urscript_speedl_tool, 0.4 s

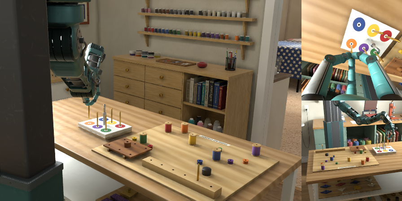R -266 436 1490, 0 100 0, 58 0 -82, 0, tips 0 -9 152, 7 4 152, -7 4 152. Base. Camera 1404, 1 27 96, 100 -2 0

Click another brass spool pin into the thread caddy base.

speedl(in_tool([0.004, -0.004, 0.048, 0.00, 0.00, 0.00]), a=5)
rq_move(247)
set_thumb([0.000, 0.000, 0.000])
set_index([0.000, 0.000, 0.000])
set_middle([0.000, 0.000, 0.000])
set_base([0.000, 0.000, 0.000])
